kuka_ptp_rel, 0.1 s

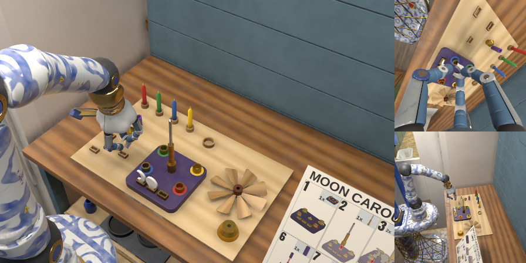R joints -22 -4 -7 131 1 38 9, 404 95 172, 24 8 -97, 97 8 25, 13, tips 0 -25 147, 8 5 146, -8 4 146. Torso joints 533. Camera -69 -437 921, 58 39 -72, 58 -81 3

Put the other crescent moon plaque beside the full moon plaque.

PTP_REL {A1 0.43, A2 -0.10, A3 -1.71, A4 -0.43, A5 -0.07, A6 1.53, A7 -11.06}
GRIP(16.0)
